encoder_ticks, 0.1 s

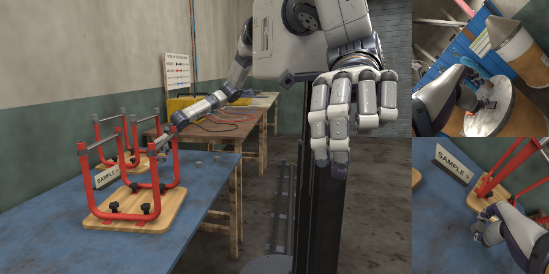R joints 7 44 -34 88 6 -53 70, 498 -380 795, 1 0 -100, 88 -48 0, 21, tips 15 29 124, 24 65 126, 6 66 125, -10 42 56, -22 42 51. L joints -49 142 -51 136 -13 -87 -172, 287 603 1104, 28 49 -82, -61 -57 -55, 40, tips 15 -19 124, 23 -74 126, 6 -75 125, -10 -40 66, -21 -39 60. Torso joints 849. Base. Camera 462 830 1201, -15 -96 -25, -98 17 -4
2130,2548,1658,3053,2111,1441,2847,21,15,29,124,24,65,126,6,66,125,-10,42,56,-22,42,51,1492,3658,1472,3594,1903,1060,88,40,15,-19,124,23,-74,126,6,-75,125,-10,-40,66,-21,-39,60,849,0,0,2048

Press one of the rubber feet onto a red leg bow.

2112,2552,1676,3119,2057,1421,2878,7,16,37,122,23,60,124,6,62,124,-10,43,55,-21,42,51,1492,3658,1471,3593,1903,1060,88,41,15,-19,124,23,-74,126,6,-75,125,-10,-40,65,-21,-39,60,849,0,0,2048
